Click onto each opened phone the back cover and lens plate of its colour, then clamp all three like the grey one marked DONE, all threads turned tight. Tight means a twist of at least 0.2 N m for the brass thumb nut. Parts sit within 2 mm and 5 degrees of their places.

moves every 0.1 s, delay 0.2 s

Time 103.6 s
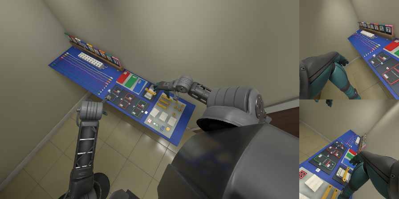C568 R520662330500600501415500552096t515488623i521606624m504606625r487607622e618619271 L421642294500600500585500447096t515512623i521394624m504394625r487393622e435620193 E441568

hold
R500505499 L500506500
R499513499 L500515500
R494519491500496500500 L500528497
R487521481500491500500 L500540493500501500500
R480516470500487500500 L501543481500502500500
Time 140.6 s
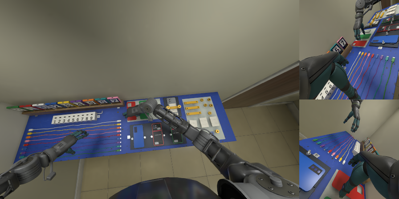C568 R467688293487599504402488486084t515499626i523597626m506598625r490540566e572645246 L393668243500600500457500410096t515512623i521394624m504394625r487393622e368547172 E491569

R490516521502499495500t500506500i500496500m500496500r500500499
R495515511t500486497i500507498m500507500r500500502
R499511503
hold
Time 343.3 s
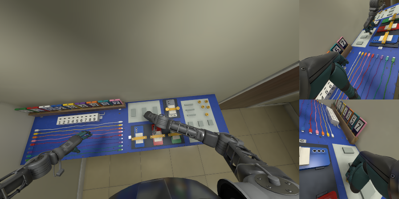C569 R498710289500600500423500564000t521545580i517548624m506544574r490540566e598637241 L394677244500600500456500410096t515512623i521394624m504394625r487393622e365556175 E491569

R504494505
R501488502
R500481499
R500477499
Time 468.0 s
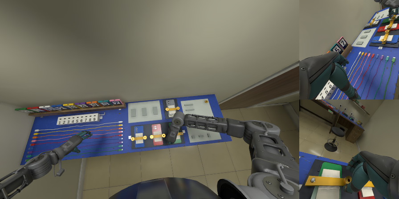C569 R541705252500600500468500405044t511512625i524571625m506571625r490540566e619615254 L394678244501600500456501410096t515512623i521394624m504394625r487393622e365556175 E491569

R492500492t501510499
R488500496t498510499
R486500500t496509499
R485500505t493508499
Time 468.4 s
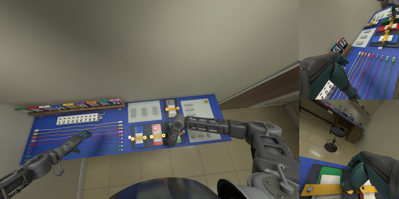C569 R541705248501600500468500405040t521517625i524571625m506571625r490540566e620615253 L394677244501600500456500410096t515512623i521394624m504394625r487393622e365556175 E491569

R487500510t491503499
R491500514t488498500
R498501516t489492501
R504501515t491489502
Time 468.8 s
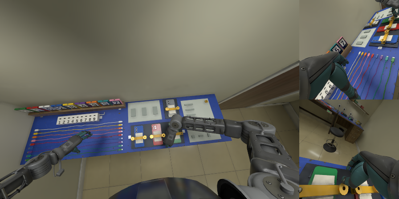C569 R536705248500600500468500405024t522532623i524571625m506571625r490540566e617617255 L394677244500600500456500410096t515512623i521394624m504394625r487393622e365556175 E491569

R509501512t496486503
R513501508t500485503
R515502503t504487502
R515501497t508491501
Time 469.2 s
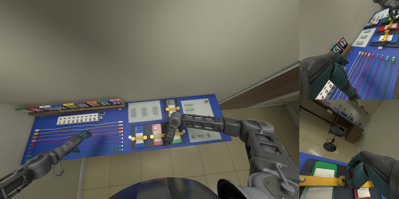C569 R536705253500600500468500405027t507529623i524571625m506571625r490540566e616616256 L394677244500600500456500410096t515512623i521394624m504394625r487393622e365556175 E491569

R512501492t511497501
R507501489t511502501
R503501489t509507500
R497500490t505510500
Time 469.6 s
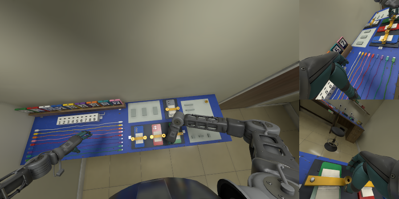C569 R541705252500600500468500405045t509512625i524571625m506571625r490540566e619615254 L394677244501600500456501410096t515512623i521394624m504394625r487393622e365556175 E491569

R492500492t502510499
R488500496t499509499
R486500499t496509499
R486500504t493508499
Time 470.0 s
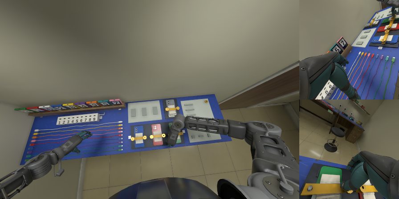C569 R541705249501600500468500405040t522516625i524571625m506571625r490540566e620615253 L394677244501600500456500410096t515512623i521394624m504394625r487393622e365556175 E491569

R487500509t491504500
R491500514t489499500
R497501516t488493501
R504501515t490489501
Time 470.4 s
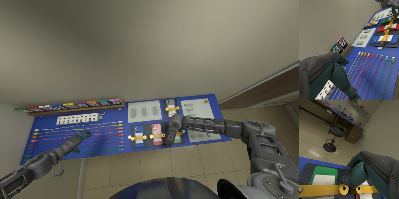C569 R536705248500600500468500405025t523532623i524571625m506571625r490540566e617617254 L394677244500600500456500410096t515512623i521394624m504394625r487393622e365556175 E491569

R509501513t493485502
R513501509t498484503
R515501504t503485503
R515501497t507489502
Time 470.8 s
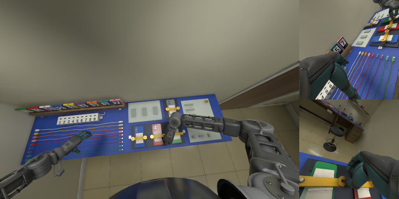C569 R536705253500600500468500405026t508530622i524571625m506571625r490540566e616617255 L394677244500600500456500410096t515512623i521394624m504394625r487393622e365556175 E491569

R512501492t510495501
R508501489t511501501
R503501489t510507500
R498501489t507510500
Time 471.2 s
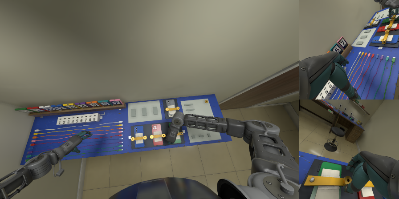C569 R541705252500600500468500405045t508511625i524571625m506571625r490540566e619615254 L394677244501600500456501410096t515512623i521394624m504394625r487393622e365556175 E491569

R492500492t503512499
R489500496t499511499
R487500500t496511499
R486500504t493508499
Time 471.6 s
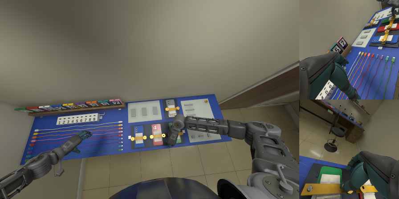C569 R541705248501600500468500405041t522515625i524571625m506571625r490540566e619615253 L394677244501600500456500410096t515512623i521394624m504394625r487393622e365556175 E491569

R486500509t491504499
R491500514t489499500
R497501516t488494501
R504501515t491489502
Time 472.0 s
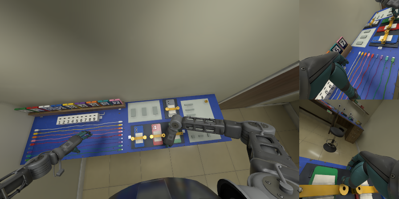C569 R536705248500600500468500405025t523532623i524571625m506571625r490540566e617617254 L394677244500600500456500410096t515512623i521394624m504394625r487393622e365556175 E491569

R507501512t494486502
R507501508t499485502
Rt503486502
Rt506490502
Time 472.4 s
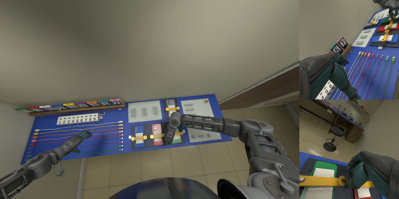C569 R536705253500600500468500405026t508530622i524571625m506571625r490540566e616617255 L394677244500600500456500410096t515512623i521394624m504394625r487393622e365556175 E491569

Rt507494502
R503500501t507499501
R507501500t507502500
R510501502t504507499m500499500
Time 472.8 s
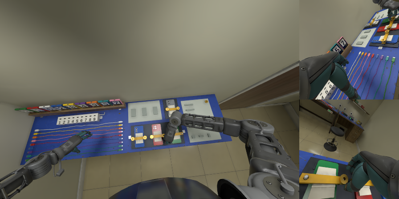C569 R537705254500600500468500405041t510515625i524571625m506571625r490540566e616617255 L394677244500600500456500410096t515512623i521394624m504394625r487393622e365556175 E491569

R509500508t502516498i499496499m500496499r500500499
R506500511500493500500t503526495i499491498m500491497r500500497e496496508
R502500508500476500500t503534490i498485496m499486495e484502517
R499500502500461500500t503527490r500500497e474506521
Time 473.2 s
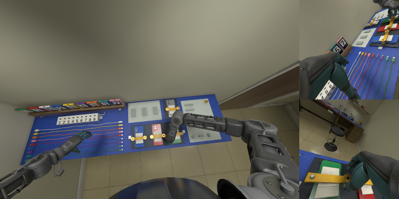C569 R540706255500600500468500405036t515519624i524570625m506570625r490540566e618616255 L394677244501600500456500410096t515512623i521394624m504394625r487393622e365556175 E491569

R499500499500454500500t498493502i501505502m500504502r500500503
R499500498500453500500t496491502i501507502m501506503r500500503
R499500498500453500500t495490502m501506503
R499500499500453500500t497493501i501503501m501503501
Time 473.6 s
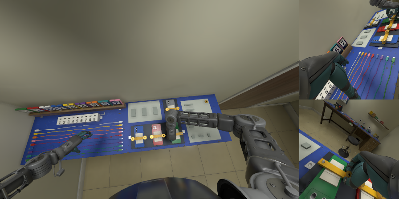C569 R541706257500600501515501401019t518531623i523565624m505565623r490540563e609617262 L394678244500600500456500410096t515512623i521394624m504394625r487393622e365556175 E491569

R500499501500453500500t500499500i500499500m500499500
R500500500500453499500t501502499m500499499
R500500499500453499500m500499499e475494519
R500500500500461500500e476488522
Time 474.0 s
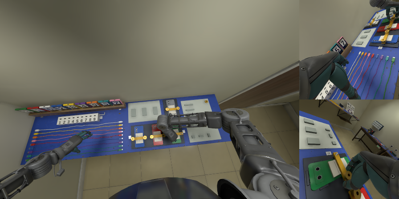C569 R540706257499600500574501433035t514521625i524571626m507571626r490540566e598619269 L394678244500600500456500410096t515512623i521394624m504394625r487393622e365556175 E491569

R501500501500479500500
R501500500500494500500
hold
R500500500
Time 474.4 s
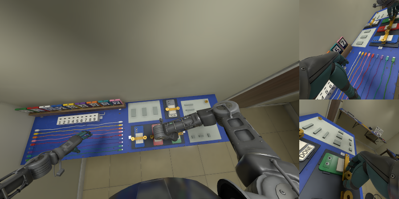C569 R540706257500600500598500480031t515524624i524569626m507570625r490540566e589615277 L394678245500600500456500410096t515512623i521394624m504394625r487393622e365556175 E491569

Rt500504500i500494500m500495500
hold
R500500499i500494499
Rt501500500i500499500m499500500
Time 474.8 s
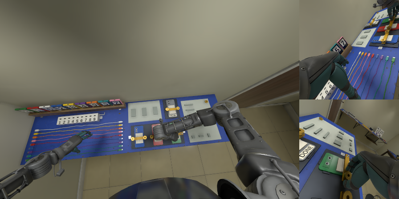C569 R540706257500600500598500480029t515524624i524568626m507569625r490540566e589615276 L394678244500600500456500410096t515512623i521394624m504394625r487393622e365556175 E491569

Rt501505499i500498499m500499499r500500499
Rt501512497i499495498m500496498r500500497
Rt501517495i499492497m500493497
Ri499493498r500500497
R501500499500507500500i499492498r500500497
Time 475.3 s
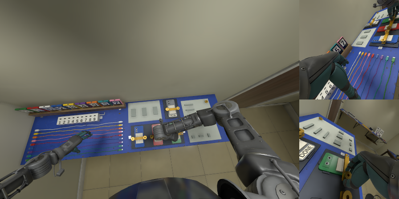C569 R540706257500600500598500480022t515527624i524563625m506564624r490540565e589615276 L394678244500600500456500410096t515512623i521394624m504394625r487393622e365556175 E491569

R501499499500526500500t501515496
R501499499500543500500r500500497
R501500498500550500500r500501497
R500500498500551500500
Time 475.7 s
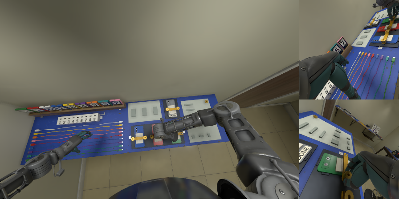C569 R540706257500600500594500465019t515528624i524562625m506563624r490540561e591616275 L394677244500600500456500410096t515512623i521394624m504394625r487393622e365556175 E491569

R500500498499551500500e528497485
R500500498499551500500t503515496r500501498
R500500499500551500500
R500500498500550500500
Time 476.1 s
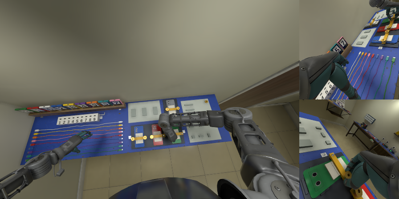C569 R540706257500600501547500412019t514528624i524562625m506562624r490541558e602617269 L394678244501600500456500410096t515512623i521394624m504394625r487393622e365556175 E491569

R499500499500550500500r500501499
R499500499500551501500
R499500499500551501500
R499500500500551501500t506516496
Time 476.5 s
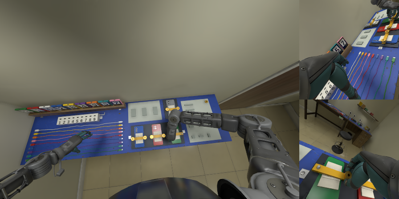C569 R540706257501600500477501403019t513528624i524562625m506563624r490542556e615614259 L394678244501600500456501410096t515512623i521394624m504394625r487393622e365556175 E491569

R499500501500551500500e527483475
R500500500500549500500t509516496m500495499
R498499501501543501500
R498499502501538501500t509515496m499492498
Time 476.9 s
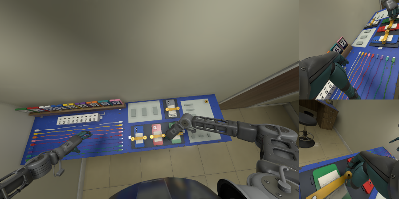C569 R540706257501600500418501443019t512529624i524561625m506564624r490543556e627609248 L394678244501600500456500410096t515512623i521394624m504394625r487393622e365556175 E491569

R498500504501523501500t502508498i499498499m499495498
R499500506501495500500t495499499i500502500m499499499
R500500507501473500500t493496500i501505501m500502499
R500500505501461500500t498502500i500501501m500499500r500497510
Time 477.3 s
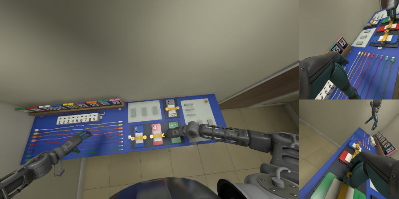C569 R540706256500600499400500490015t518531624i523558624m507565625r490543556e633605240 L394678244501600500456500410096t515512623i521394624m504394625r487393622e365556175 E491569

R499500502501452500500t502511498i499495499m500497499r500498508
R498501500500446500500t505517496i498490497m499493498r500499504
R498500499500444500500t503518495i498490497m499493498r500500497
R499500499499464500500r500500497
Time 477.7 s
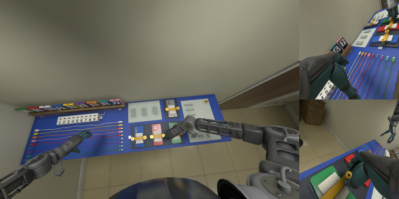C569 R540706257500600501417501444021t515528624i524563625m507565625r490540563e628608248 L394678244500600500456500410096t515512623i521394624m504394625r487393622e365556175 E491569

R499500499499505500500t497517495i498489497m500496499r500500497
R498500500500538500500t495516495i498490497r500501497e521489482
R498500500500552500500
R497500501500551501500
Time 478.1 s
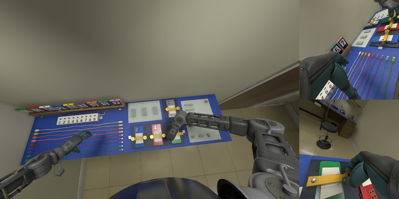C569 R540706257500600500446500416018t521530624i524561625m505563624r490541560e622611254 L394678244500600500456500410096t515512623i521394624m504394625r487393622e365556175 E491569

R497500502500545501500t503517495i498492497r500501498
R497499504501540501500e513496474
R496499506501531501500t503509498i499498499m500496499r500500499e509500476
R497499507501516501500t501500500i500501501m499499500r500499501
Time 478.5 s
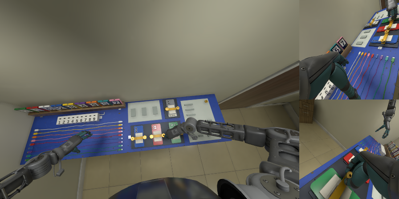C569 R541706256501600499404501470017t513530624i523558624m506565625r490542557e631606244 L394677244501600500456500410096t515512623i521394624m504394625r487393622e365556175 E491569

R497499508502505500500t498496500i501505501m499502500
Rt498494500i501506501m499504500
Rt499495500i500506500m499506500
hold
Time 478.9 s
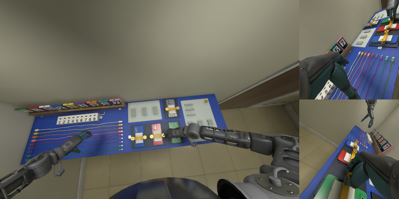C569 R540706256500600499400500498018t515529624i523559625m507565626r490541557e634605238 L394678244501600500456500410096t515512623i521394624m504394625r487393622e365556175 E491569

Ri500502500m500503500
Rm500503500
hold
Rm500503500
hold
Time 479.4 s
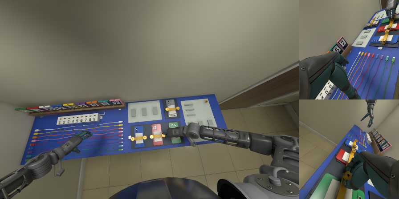C569 R540706257500600500400500498029t514524624i524565625m506570625r490541557e634606238 L394678244501600500456500410096t515512623i521394624m504394625r487393622e365556175 E491569

hold
R500495500m500503501
R500490500
R501487500i500503500m500499500r500500502
R500488500i500504500r500499505
R500493500r500499506
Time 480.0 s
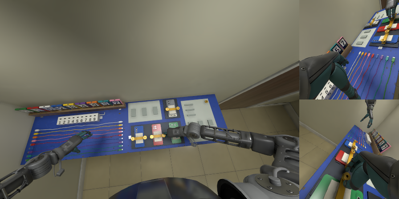C569 R540703257500600500400500498030t514524624i524565625m506573626r490541557e634605238 L394678244500600500456500410096t515512623i521394624m504394625r487393622e365556175 E491569

Ri500503500r500499506
R500500500t501500500r500500504
Rm501499500
hold
